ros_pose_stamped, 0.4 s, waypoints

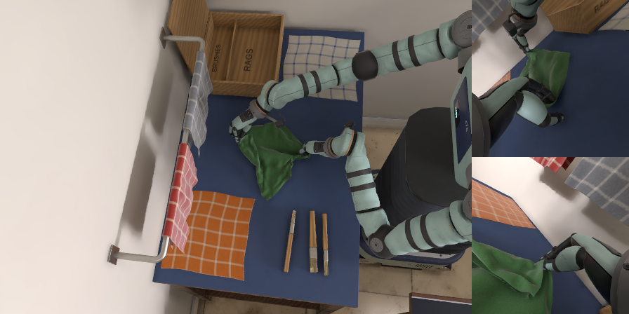R 709 -32 56, 25 27 -93, 85 40 34, 0, tips 16 33 106, 22 40 105, 4 35 103. L 455 -16 21, 0 -14 -99, -100 0 0, 28, tips 13 -19 105, 18 -60 106, 3 -60 105. Base. Camera 519 560 1364, 13 -37 -92, -99 -12 -9
right_pose: {position: {x: 0.7086, y: -0.0323, z: 0.0557}, orientation: {x: 0.516, y: 0.836, z: 0.184, w: 0.034}}
right_gripper: {position: 0.0000}
right_thumb: {thumb_x: 0.0164, thumb_y: 0.0328, thumb_z: 0.1063}
right_index: {index_x: 0.0220, index_y: 0.0398, index_z: 0.1048}
right_middle: {middle_x: 0.0043, middle_y: 0.0345, middle_z: 0.1033}
left_pose: {position: {x: 0.4546, y: -0.0163, z: 0.0211}, orientation: {x: 0.704, y: -0.707, z: 0.050, w: 0.049}}
left_gripper: {position: 0.0284}
left_thumb: {thumb_x: 0.0131, thumb_y: -0.0193, thumb_z: 0.1046}
left_index: {index_x: 0.0175, index_y: -0.0603, index_z: 0.1057}
left_middle: {middle_x: 0.0033, middle_y: -0.0604, middle_z: 0.1051}
base: {forward: 0.0000, left: 0.0000, turn_left: 0.000}

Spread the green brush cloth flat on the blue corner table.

right_pose: {position: {x: 0.7086, y: -0.0323, z: 0.0555}, orientation: {x: 0.516, y: 0.836, z: 0.184, w: 0.034}}
right_gripper: {position: 0.0004}
right_thumb: {thumb_x: 0.0144, thumb_y: 0.0555, thumb_z: 0.0983}
right_index: {index_x: 0.0160, index_y: 0.0298, index_z: 0.0999}
right_middle: {middle_x: 0.0043, middle_y: 0.0333, middle_z: 0.1027}
left_pose: {position: {x: 0.4548, y: -0.0163, z: 0.0211}, orientation: {x: 0.704, y: -0.707, z: 0.050, w: 0.050}}
left_gripper: {position: 0.0298}
left_thumb: {thumb_x: 0.0127, thumb_y: -0.0179, thumb_z: 0.1047}
left_index: {index_x: 0.0174, index_y: -0.0604, index_z: 0.1055}
left_middle: {middle_x: 0.0037, middle_y: -0.0608, middle_z: 0.1058}
base: {forward: 0.0000, left: 0.0001, turn_left: 0.000}
